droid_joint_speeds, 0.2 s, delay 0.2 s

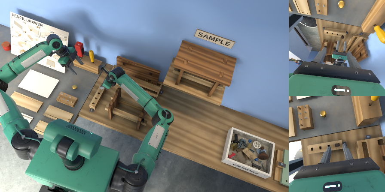R joints 71 10 -77 77 -100 69 -23, 632 126 105, 3 46 -89, 100 -6 0, 40. L joints 79 56 -67 96 111 -86 -54, 599 261 270, -3 -52 -85, 100 -7 1, 70. Torso joints 686. Base. Camera -134 -253 1541, 48 6 -88, 29 -95 9

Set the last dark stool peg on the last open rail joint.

[-0.11, -0.04, -0.02, -0.12, -0.01, -0.11, -0.10, 0.64, 0.00, 0.00, 0.00, 0.00, 0.00, 0.00, 0.00, 0.37, 0.000, 0.000, 0.000, 0.00]
